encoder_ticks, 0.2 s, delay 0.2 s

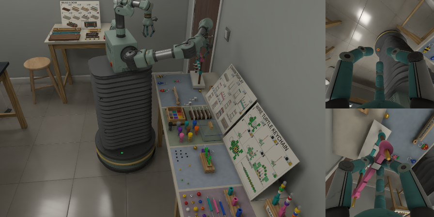R joints 107 31 -87 75 -126 135 17, 554 -202 1040, -5 2 -100, -94 35 5, 13, tips 0 -24 148, 8 6 147, -7 5 147. L joints 149 64 -125 128 157 -113 -127, 328 318 1036, 0 0 -100, 76 -65 0, 32, tips 0 24 146, 21 -12 147, -21 -12 147. Torso joints 277. Base. Camera -349 -1696 1867, 31 73 -61, 93 -36 3
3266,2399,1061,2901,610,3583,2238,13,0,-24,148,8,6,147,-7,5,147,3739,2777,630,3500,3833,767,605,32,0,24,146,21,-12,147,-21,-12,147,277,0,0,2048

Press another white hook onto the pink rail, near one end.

3263,2400,1062,2904,610,3580,2241,14,0,-26,147,10,7,147,-9,6,147,3738,2777,630,3500,3833,768,605,32,0,24,146,21,-12,147,-21,-12,147,277,0,0,2048
